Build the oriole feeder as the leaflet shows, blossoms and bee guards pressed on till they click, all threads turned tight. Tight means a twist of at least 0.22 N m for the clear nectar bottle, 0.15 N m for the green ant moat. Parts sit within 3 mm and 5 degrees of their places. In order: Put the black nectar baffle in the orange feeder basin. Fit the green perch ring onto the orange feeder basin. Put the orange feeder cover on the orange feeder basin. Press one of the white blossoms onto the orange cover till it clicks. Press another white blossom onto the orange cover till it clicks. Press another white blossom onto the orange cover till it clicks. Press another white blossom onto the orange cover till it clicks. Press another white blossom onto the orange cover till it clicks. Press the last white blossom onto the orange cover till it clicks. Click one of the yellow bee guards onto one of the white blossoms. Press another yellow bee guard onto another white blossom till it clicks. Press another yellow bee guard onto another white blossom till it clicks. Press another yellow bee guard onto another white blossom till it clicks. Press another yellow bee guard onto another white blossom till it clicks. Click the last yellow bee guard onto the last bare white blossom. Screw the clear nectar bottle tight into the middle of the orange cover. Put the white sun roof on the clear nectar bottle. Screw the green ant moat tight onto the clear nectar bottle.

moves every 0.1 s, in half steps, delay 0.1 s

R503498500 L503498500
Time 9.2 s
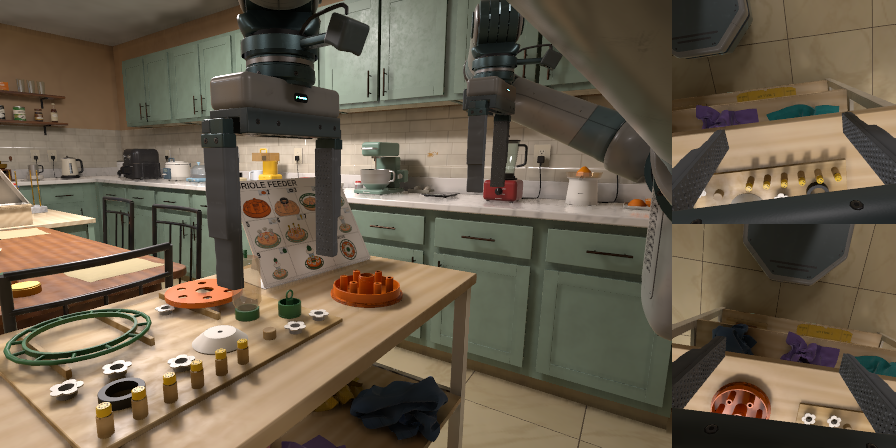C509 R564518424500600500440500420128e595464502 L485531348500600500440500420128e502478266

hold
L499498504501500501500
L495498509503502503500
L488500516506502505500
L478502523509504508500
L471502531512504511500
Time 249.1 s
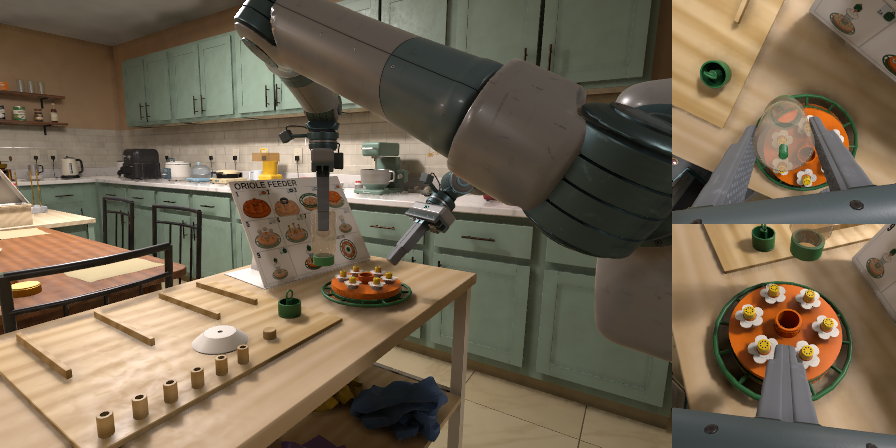C509 R534568490434571474464500593000e663515507 L494544478500600500498500600057e482458395

L577510520500448500500
L576512518500448500500e534504540
L574514517500450500500e533508538
L564516516500456500500
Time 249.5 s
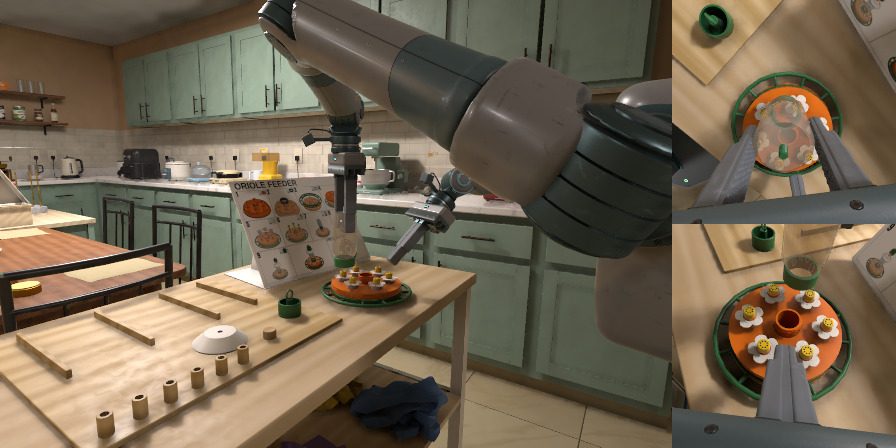C509 R534568490434571474464500593000e663515507 L507546481500600500469500595057e488456401

L554518512501462499500
L540518510501472499500
L527518503501482499500
L516512501500490500500
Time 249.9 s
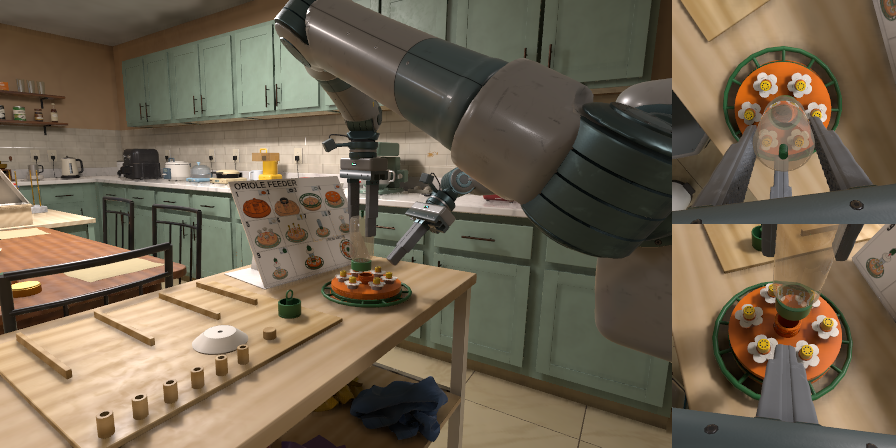C509 R534568490434571474464500593000e663515507 L516550484500600500449500586057e493456405

L507506498
hold
hold
hold
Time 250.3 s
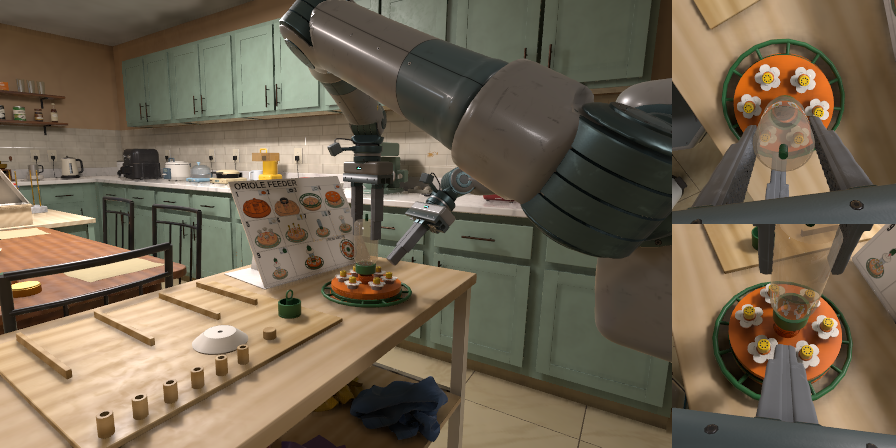C509 R534568490434571474464500593000e663515507 L518551484500600500445500584057e494457407

hold
hold
L498498496
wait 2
R499510499
R500522500 L501500496
R499538501 L501504496
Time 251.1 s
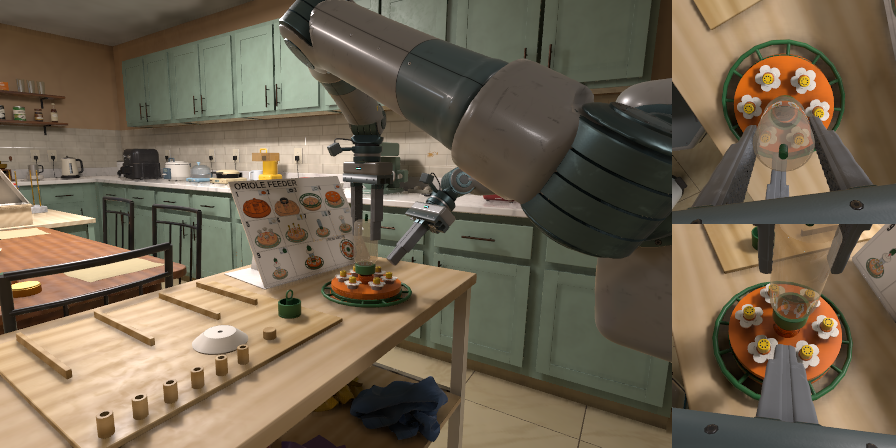C509 R534568490434571475464500593000e663515507 L518551484500600500445500584057e494457406

R499546501 L501508496
R499542499 L501512496
R500532497 L501512496
R500520497 L501510496
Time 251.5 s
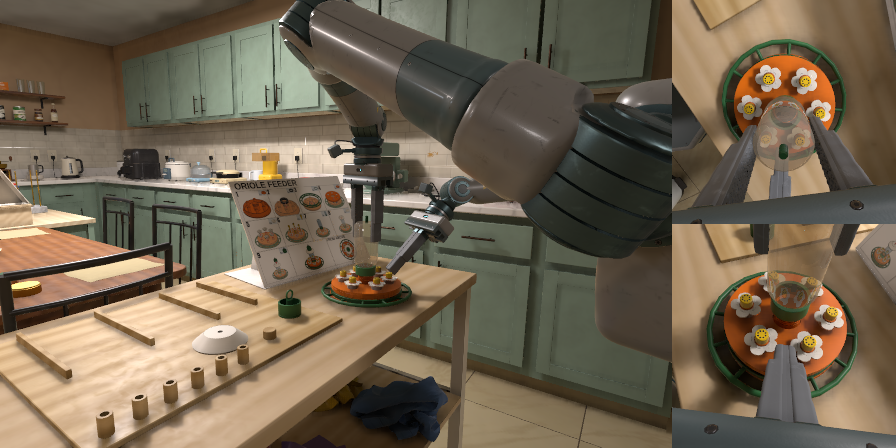C509 R534575491434571474464500593000e663519506 L518553484500600500445500584057e494457407

R500514497
hold
L501506499
hold
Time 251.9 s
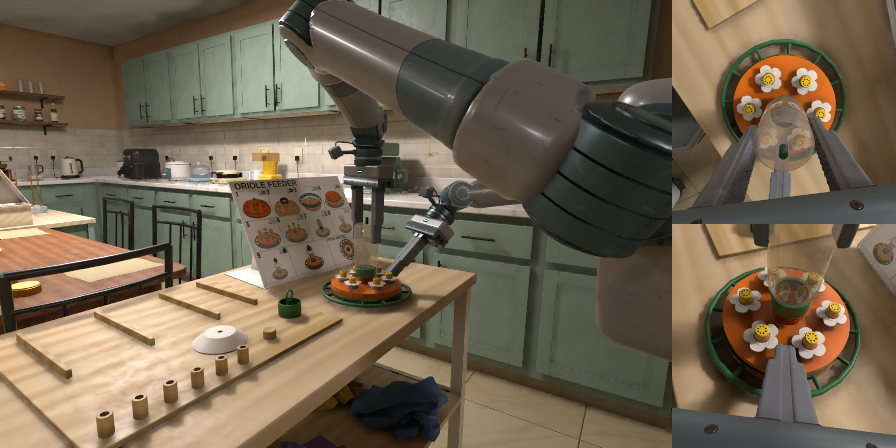C509 R534577490433570475464499593000e663520506 L518553484500600501445499583057e494457407

hold
L501502499
L500498497
L501494499
hold
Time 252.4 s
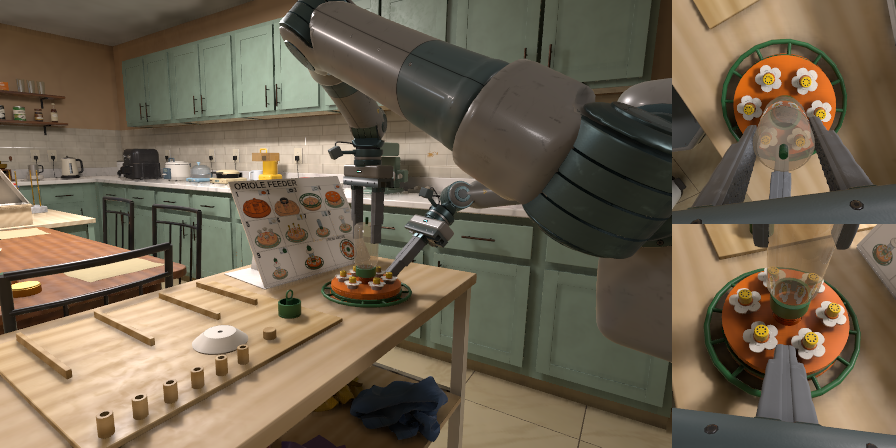C509 R533577491433570474464500593000e663520506 L518553484500600500445500584057e494457407

L501496499
R503510497 L501500499
L500504497
L499506499
